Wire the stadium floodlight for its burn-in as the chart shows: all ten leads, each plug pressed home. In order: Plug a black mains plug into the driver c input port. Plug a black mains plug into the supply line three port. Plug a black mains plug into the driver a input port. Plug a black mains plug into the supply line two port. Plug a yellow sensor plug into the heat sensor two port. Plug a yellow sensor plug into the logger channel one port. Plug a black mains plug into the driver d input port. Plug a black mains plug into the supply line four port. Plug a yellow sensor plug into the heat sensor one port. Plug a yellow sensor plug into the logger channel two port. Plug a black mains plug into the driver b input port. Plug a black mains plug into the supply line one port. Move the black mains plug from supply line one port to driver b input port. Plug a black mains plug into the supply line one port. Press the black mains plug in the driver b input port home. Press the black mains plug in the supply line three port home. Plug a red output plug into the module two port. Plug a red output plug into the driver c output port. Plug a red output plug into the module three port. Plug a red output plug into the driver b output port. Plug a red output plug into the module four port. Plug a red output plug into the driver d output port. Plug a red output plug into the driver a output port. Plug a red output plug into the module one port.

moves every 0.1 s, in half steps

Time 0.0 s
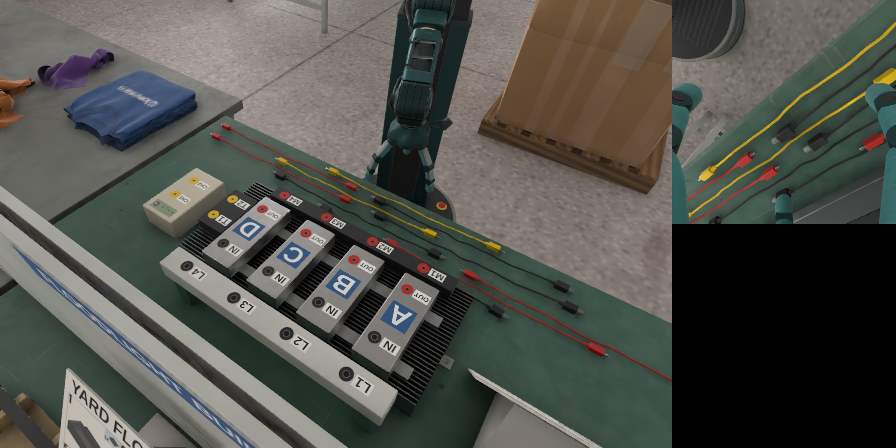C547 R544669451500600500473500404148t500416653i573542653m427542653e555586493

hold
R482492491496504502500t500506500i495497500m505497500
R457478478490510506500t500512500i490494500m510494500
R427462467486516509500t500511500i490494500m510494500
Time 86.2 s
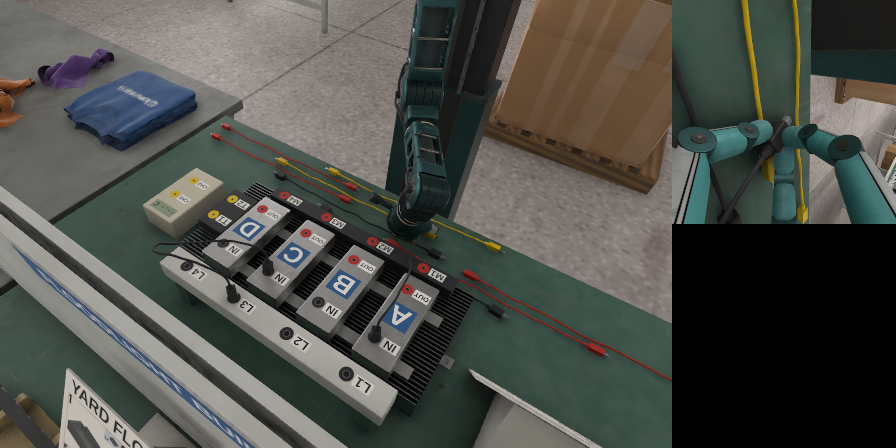C547 R555688425541571557579441517008t500479651i504502650m490506651e549624460

R484466491i495497497m507496497
R484468491t500503499i499500500m504497498
R490480496
hold
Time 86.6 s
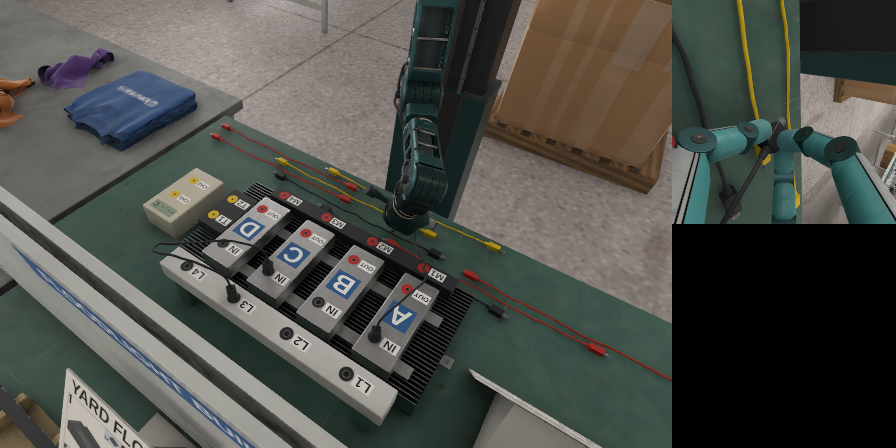C547 R553682423541571556579441517007t500479651i502501649m490506651e549624459

Ri499499499
hold
Rt500505498i497498497m507496496
Rt500510496i491495494m512493492
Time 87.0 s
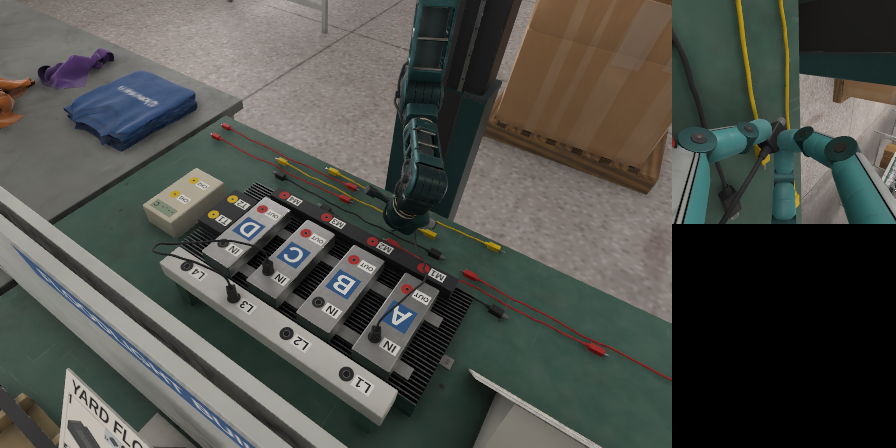C547 R553682423541571557579441517007t500479651i502501649m490506651e549624459

Rt500513494i488493491m516491489
Rt500513494
Rt500514494m516491490
hold
hold
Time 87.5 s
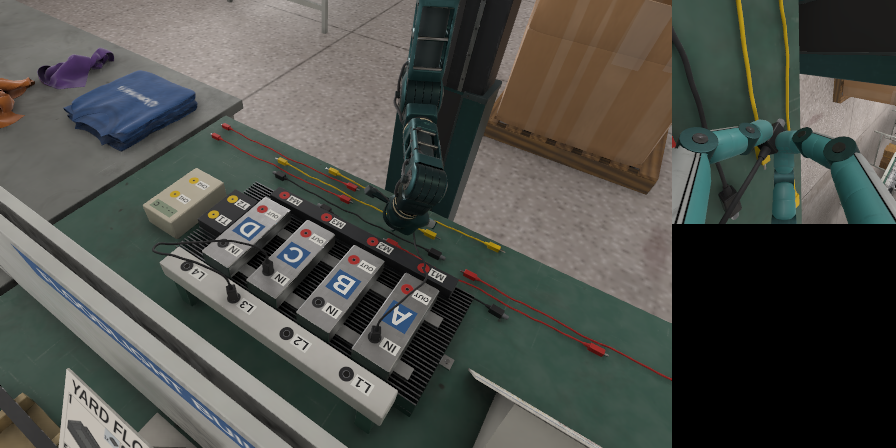C547 R553682423541571557579441517004t500480651i501500648m491505650e549624459

R494484494490502500500
R489468486478506501500
R479446469468508505500
R470432453462510506500t500514493i488493491m517490488
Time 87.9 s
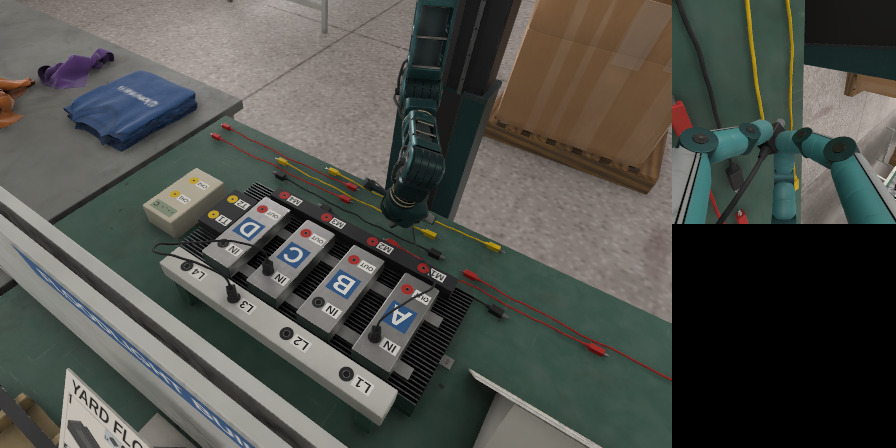C547 R550676420542579545580445522004t500480651i501500648m491505650e549624463

R459426432460510506500t500513494i489494493m516491490
R451428420464510509500t500515492i487492490m518489487
R443434412472506509500t500518491i485491488m521488485
R440440410476504509500t500516492i486492489m519489486
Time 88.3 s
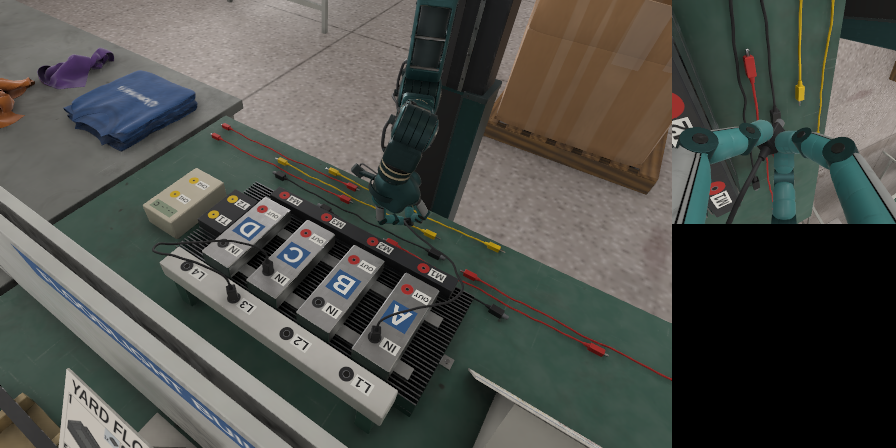C547 R541661403540590520585456530004t500480651i500500648m491505650e548624457

R436444409480504509500t500513494i490494492m516490489
R433446411482502511500
R431448411481498515500m516490490
R431448411481496517500
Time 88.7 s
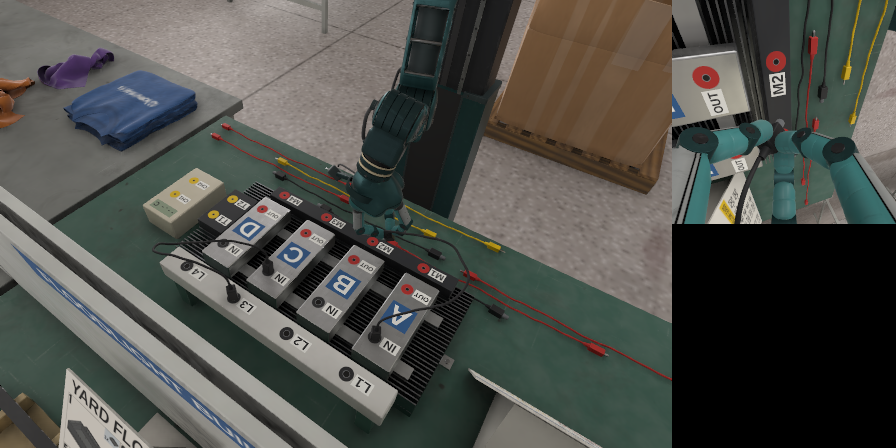C547 R529651386534594508588465533004t500480651i500500648m491505650e542621442

R429450411479496521500t500515493i489493491m517490488
R427454413477494525500t500513494i490494492m516490489
R425458413473494529500t500514493i489494491m517490488
R423464415471494533500t500517492i486492489m520488486
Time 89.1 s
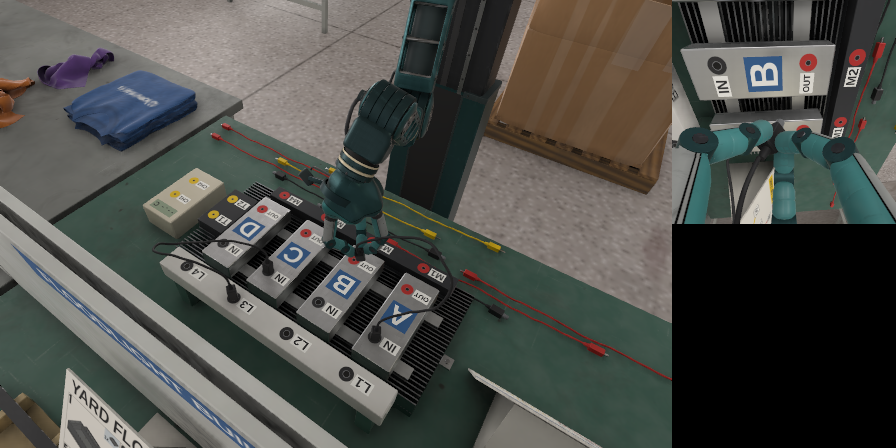C547 R511640365516598492590488542004t500480651i500500648m491505651e537616430

R419474417469498533500t500519491i484491487m522487484
R415486419469500529500t500520490i483490486m523486483
R413512427471504523500
R418536437473504517500
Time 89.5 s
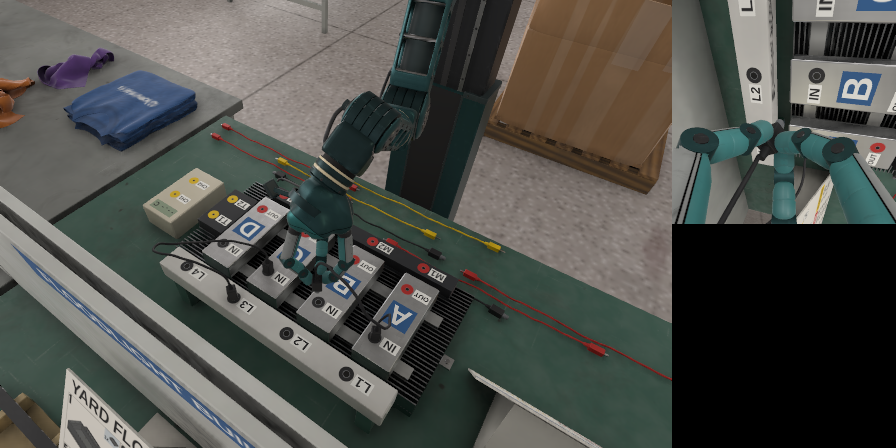C547 R494637347497596472590515542004t500480651i500500648m491505651e534613426

R438558460482506507500
R461568480488506502500
R480564493492504500500
R494554500
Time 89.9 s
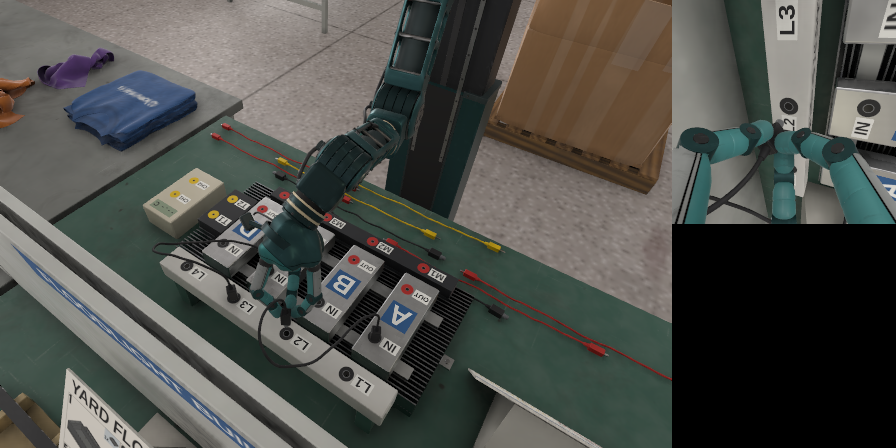C547 R484649341494593463591521537004t500480651i500500648m491505651e531613427

R500532502498500498500
Rt500514493i490494492m517489488
Rt500513494i491495494m516490490
Ri491495493m516490489
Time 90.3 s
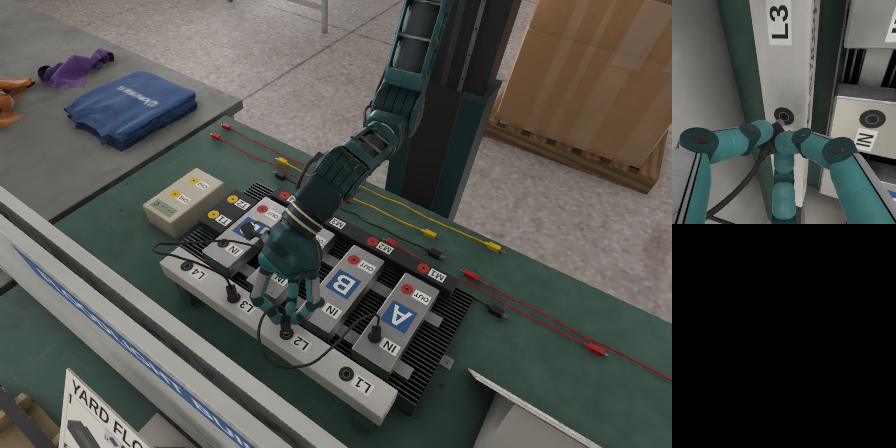C547 R484653341495593463591520537004t500480651i500500648m491505651e531614428

Rm516490489
hold
hold
R498504500504500498500
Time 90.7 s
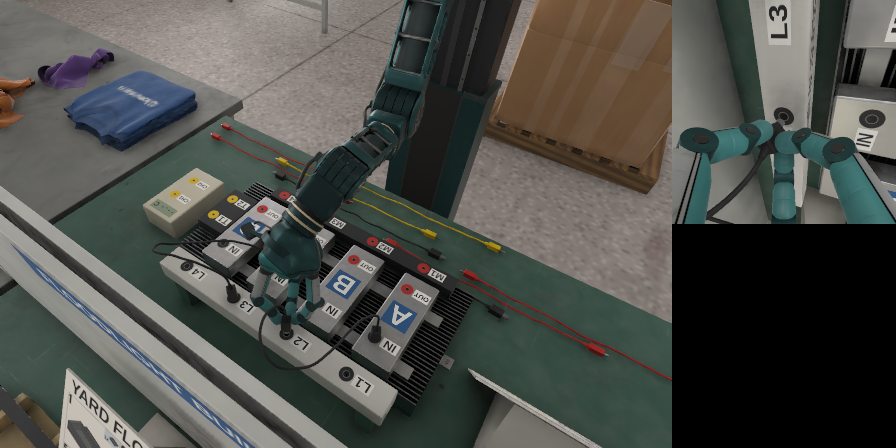C547 R484653341495593463591520537004t500480651i500500648m491505651e532614428

R498508500506500496500
R498510500
R500512500m516489489
R500512500m516489489
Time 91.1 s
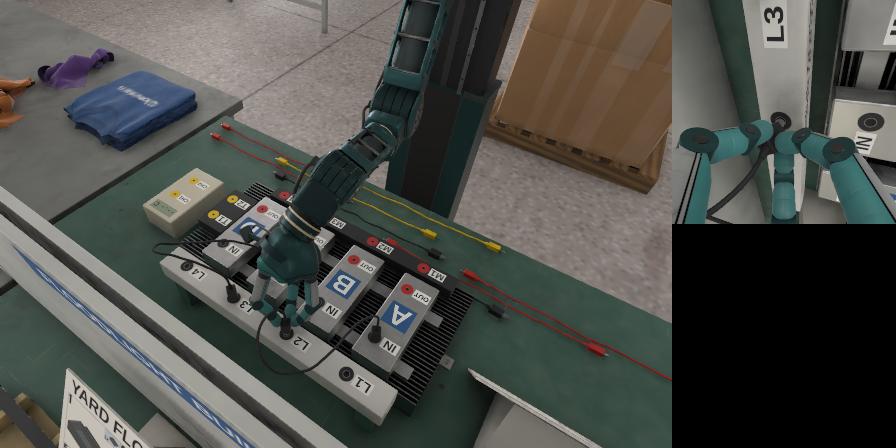C547 R483655341496594465591518537004t500480651i500500648m491505651e531613427

R500512500m516489489
Ri491495494m516489489
R500508500t500516492i488494492m518488487
Rt500518490i486492489m521486484
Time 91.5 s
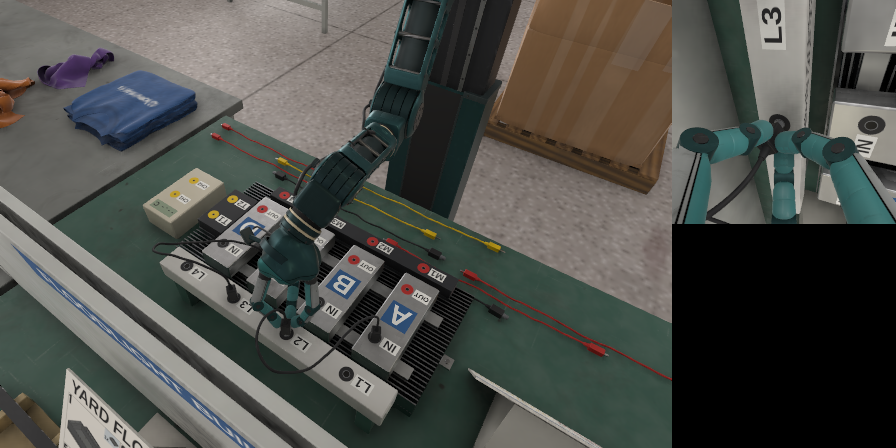C547 R483656341496593465591518537004t500480651i500500648m491505651e531613427

Rt500520489i484491487m523485482
Rm523485482
R500508500502500500500m523485482
R500510498504500500500m523485482
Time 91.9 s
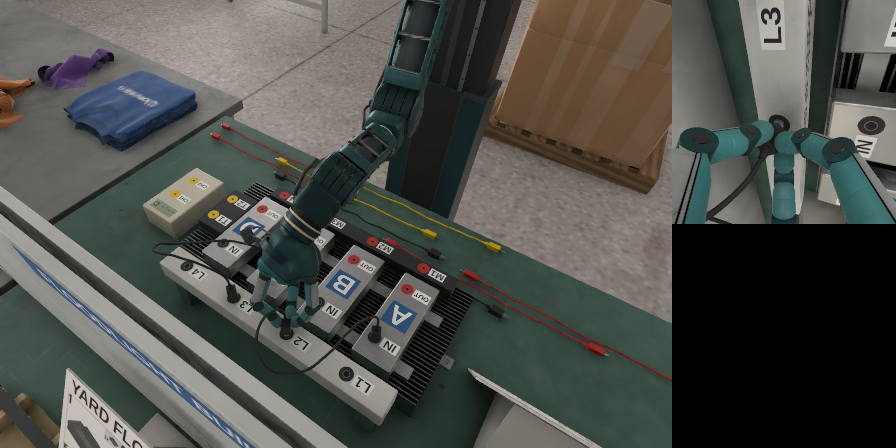C547 R483656341496594465591518537004t500480651i500500648m491505651e531613427

R500512498m523485482
R500514498504500500500m523485482
Rm523485482
Rm523485482
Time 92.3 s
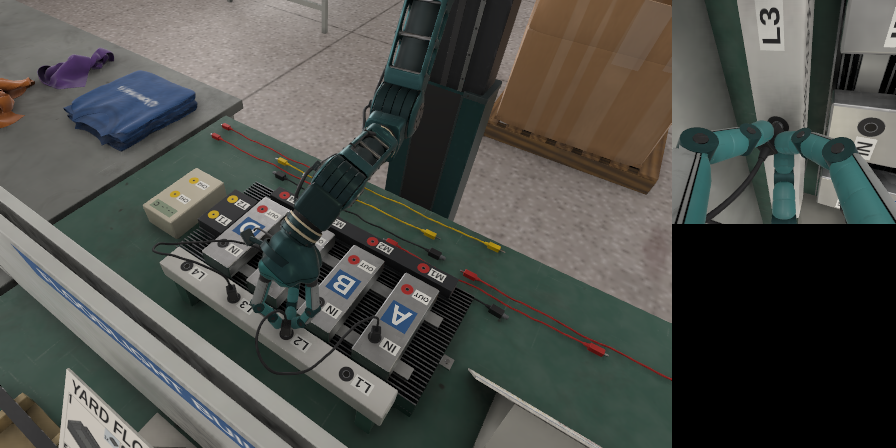C547 R483657341495594466591518538004t500480651i500500648m491505651e531613426

Rm523485482
Ri484492488m523485482
R500508500502500498500t500514493i489494491m517489488
R498504500502500496500t500504498i497498498m505497497
R498502500504500494500t500499500i501500500m499500500
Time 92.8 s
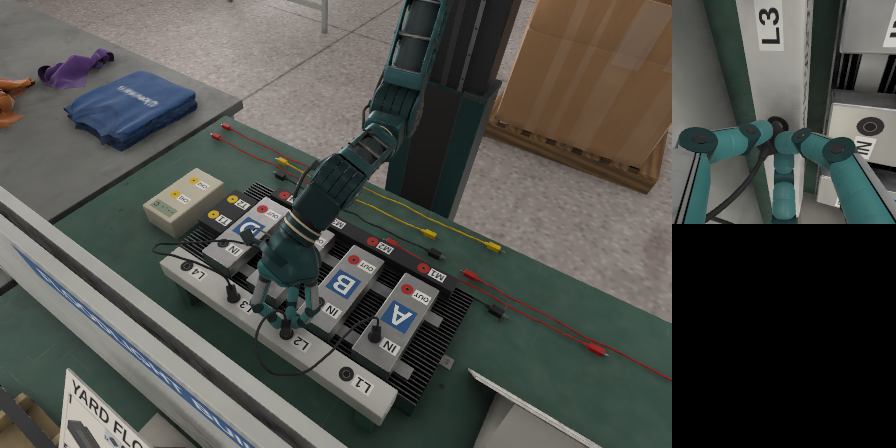C547 R483657341497594467591517538005t500479651i500500648m490506651e531613426

R500500500t500499500i501501500
Rt500499500i502501500m499501500
Rt500498500i502501500m498501500
R500500500t500497500i503502501m497501500
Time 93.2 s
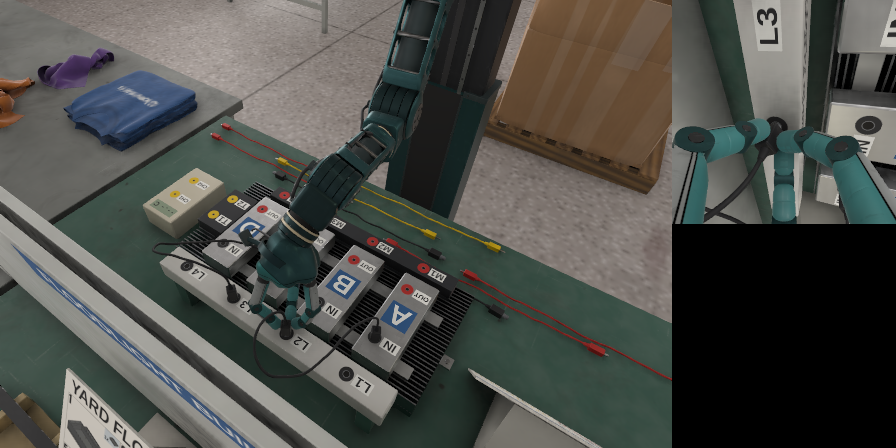C547 R483657341498595468591515538010t500477651i502501648m488507651e530612425

R500498498i502501501
Ri503502501m497501500
R500498500i510506503m495503501
Rt500500501i514508503m495503501
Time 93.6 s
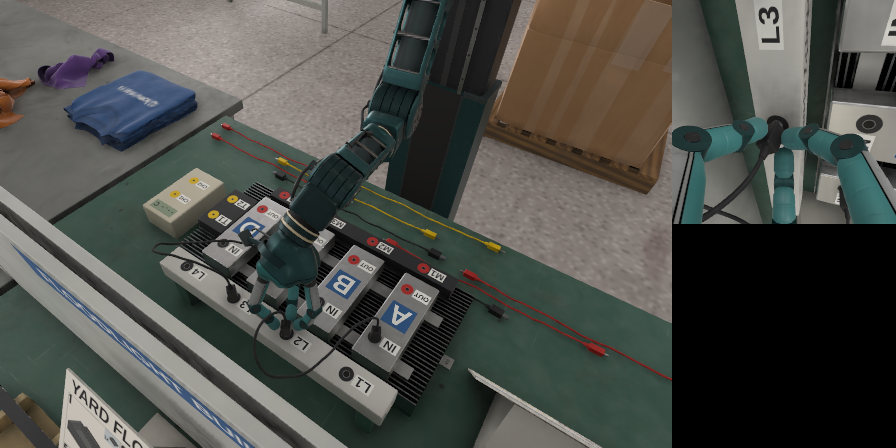C547 R483657341498595468591515538019t500475651i508505650m484509651e530612425

Rt500501501i513507503
Rt500502501m497502501
R500498500502500498500t500503501i504502501
R498490496512500498500
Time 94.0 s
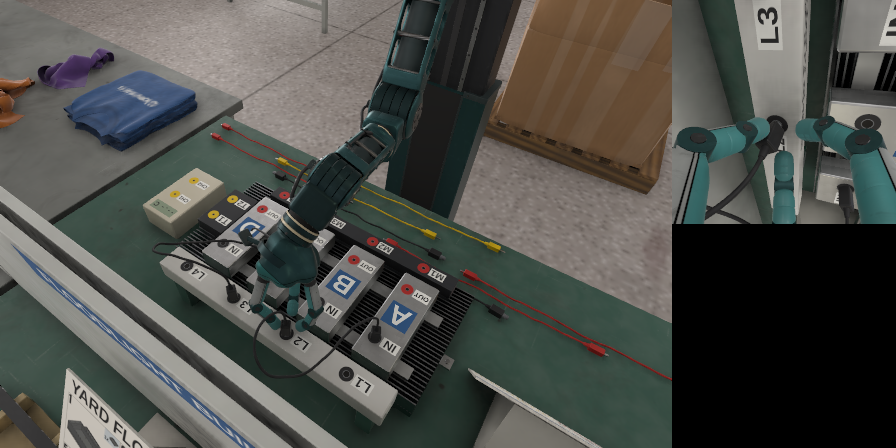C547 R483656341499595470591514538028t500477653i518511652m481511652e530612425

R496482492522502499500t500501500i501501500
R496476488530500497500
R497480486534500495500
R493486482532500497500
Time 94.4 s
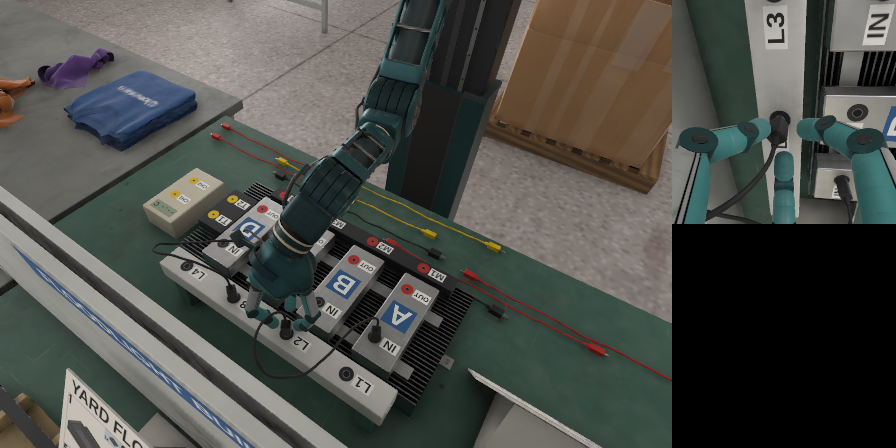C547 R483653339500600491592503540028t500477652i519511652m481511653e526604414

R493492482526502499500
R496496490514500499500
hold
R500498502500500500500
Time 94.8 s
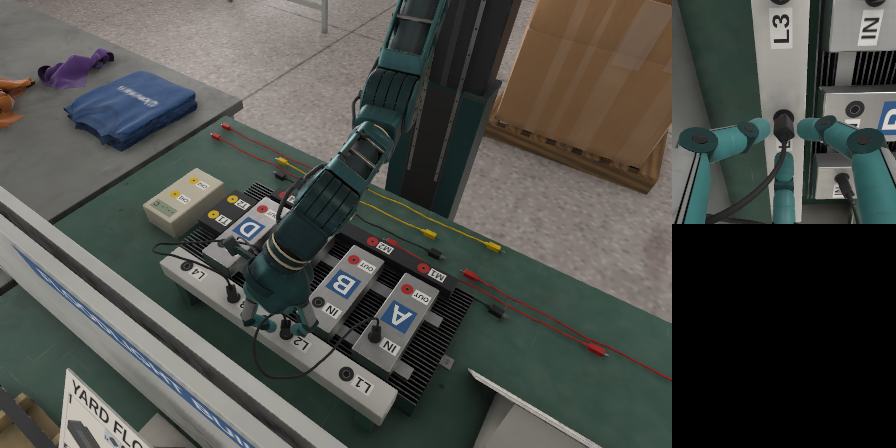C547 R482652338501600500592499540028t500477652i519511652m481511653e524595405

Rt500503500i498499500m503498500
Rt500505500i496498500m505497500
Rt500505500
Rt500505500i496498500m505497500
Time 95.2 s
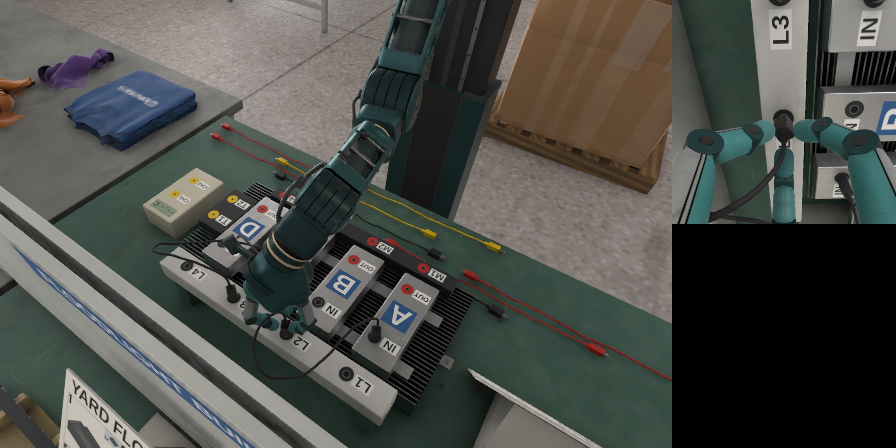C547 R482652338501600500592499540019t500482652i516509652m485509653e524595406

Rt500505500i496498500m505497500
Rt500505500i496498500m505497500
Rt500505500i496498500m505497500
Rt500505500i496498500m505497500
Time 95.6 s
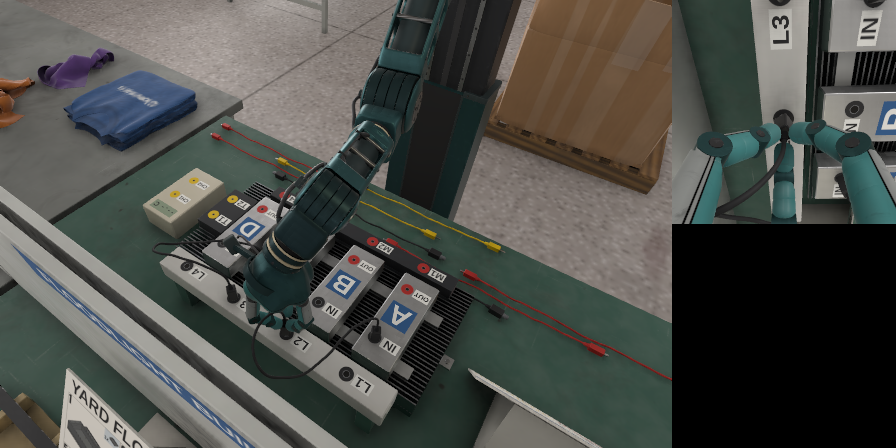C547 R482652338501600500592500540008t500488653i512507652m490506653e524595406

Rt500505500i496498500m505497499
Rt500500499i496498500m501499499
Rt500500499i496497500
Rt500505497i495497497m507496496
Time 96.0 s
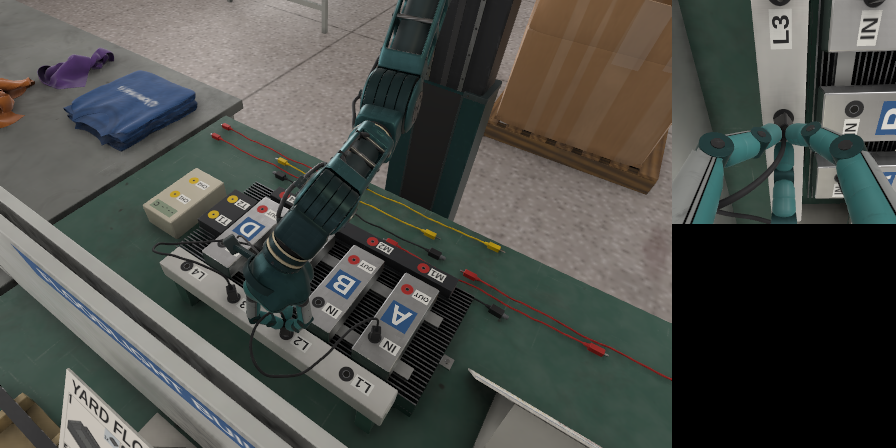C547 R482652338501600500592499540006t500488653i509505653m490506653e524595406

Rt500511496i490494494m513493493
Rt500512495i489494492m515491492
hold
hold
